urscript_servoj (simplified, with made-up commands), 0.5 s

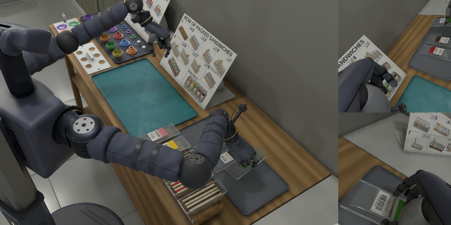R joints 95 82 -111 99 49 -87 136, 460 -604 94, 26 -10 -96, -30 -95 2, 29, tips 15 17 124, 15 78 125, 6 44 63, -10 41 57, -22 41 51. L joints 86 -2 -52 53 81 -82 -6, 606 -113 296, -21 -12 -97, -50 87 0, 19, tips 15 -23 124, 15 -71 125, 7 -43 74, -10 -40 66, -21 -39 60. Torso joints 700. Base. Camera -345 -781 1111, 59 39 -71, 55 -83 0
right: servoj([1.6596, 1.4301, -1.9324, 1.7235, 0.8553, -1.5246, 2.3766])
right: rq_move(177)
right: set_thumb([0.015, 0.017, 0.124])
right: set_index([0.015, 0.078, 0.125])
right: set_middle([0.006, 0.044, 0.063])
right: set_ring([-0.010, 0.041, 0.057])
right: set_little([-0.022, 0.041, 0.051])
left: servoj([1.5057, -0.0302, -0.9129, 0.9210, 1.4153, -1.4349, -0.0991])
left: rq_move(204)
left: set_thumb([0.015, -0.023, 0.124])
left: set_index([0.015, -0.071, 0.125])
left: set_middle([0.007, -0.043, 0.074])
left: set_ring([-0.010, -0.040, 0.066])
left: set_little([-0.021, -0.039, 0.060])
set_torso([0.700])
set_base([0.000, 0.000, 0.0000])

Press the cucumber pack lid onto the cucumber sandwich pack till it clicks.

right: servoj([1.7981, 1.7563, -1.9207, 2.0432, 0.7757, -1.2797, 1.8059])
right: rq_move(217)
right: set_thumb([0.015, 0.030, 0.122])
right: set_index([0.016, 0.064, 0.123])
right: set_middle([0.006, 0.045, 0.063])
right: set_ring([-0.011, 0.043, 0.055])
right: set_little([-0.021, 0.041, 0.051])
left: servoj([1.5071, -0.0304, -0.9126, 0.9210, 1.4153, -1.4356, -0.0983])
set_torso([0.699])
set_base([0.000, 0.000, -0.0001])
